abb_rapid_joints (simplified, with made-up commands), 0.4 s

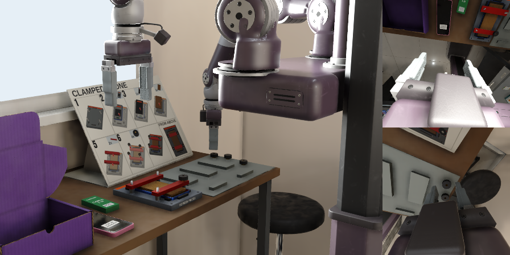R joints 17 83 2 62 0 33 -54, 534 -330 46, 0 0 -100, 60 -80 0, 44. L joints 18 -2 35 121 0 27 -18, 310 269 303, 0 0 -100, 0 -100 0, 94. Torso joints 860. Base. Camera -544 1087 497, 62 -75 -22, -77 -64 0
T_ROB_R: MoveAbsJ [16.7,82.7,2.2,62.5,0.4,32.8,-53.7], v10, fine, tool0;
T_ROB_R: g_MoveTo 44.3;
T_ROB_L: MoveAbsJ [17.9,-2.0,34.6,120.8,0.0,26.6,-17.9], v10, fine, tool0;
T_ROB_L: g_MoveTo 94.0;
Set_torso [859.8];
Set_base [0.0,0.0,0.0];

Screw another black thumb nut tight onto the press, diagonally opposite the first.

T_ROB_R: MoveAbsJ [16.8,87.2,2.0,58.5,0.4,32.4,-53.9], v80, fine, tool0;
Set_base [0.1,0.0,0.0];
